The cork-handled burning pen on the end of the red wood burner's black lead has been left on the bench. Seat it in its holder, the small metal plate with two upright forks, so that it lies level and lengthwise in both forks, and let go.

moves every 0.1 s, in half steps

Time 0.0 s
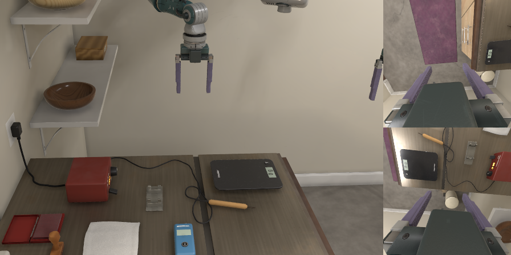C528 R503629555500600500400500492080e472561600 L644624539500600500400500492080e667558589

R500500500500500500494
R503502495500496500500
R509506483499492498487
R516512469496482498500
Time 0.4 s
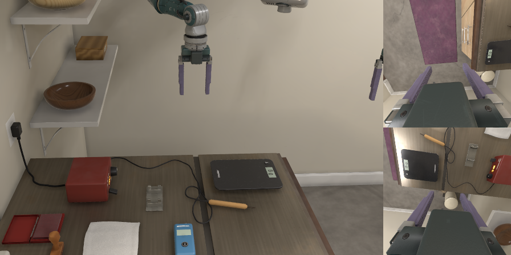C528 R504630553501600499401500488067e473562599 L644624539500600500400500492080e667558589

R523516459494472499494
R525518454494468499500
R525518454493464498493
R525516457492462496500
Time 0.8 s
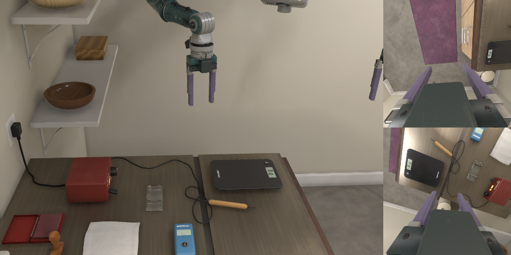C528 R510634543502600495407500463054e477567592 L644624539500600500400500492080e667558589

R523514459492464499494
R522514460492464499500
R523516461493462498494
R521514463493464498500
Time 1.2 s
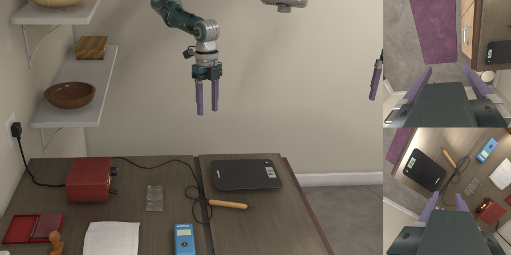C528 R515637535505599492421499439042e481569587 L644624539500600500400500492080e667558589

R521514463492464496494
R521514463492464496500
R523514464493464498500
R523514464492462499500
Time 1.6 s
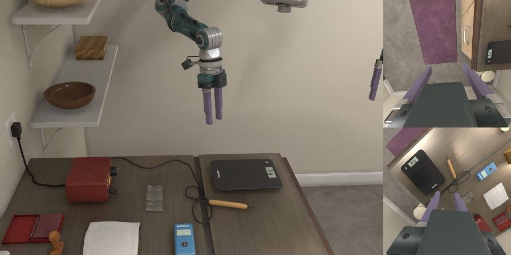C528 R519640527510599489440497420036e485570581 L644624539500600500400500492080e667558589

R523514461492462499500
R525514460493464498500
R525516457493464498500
R526518456493464498500
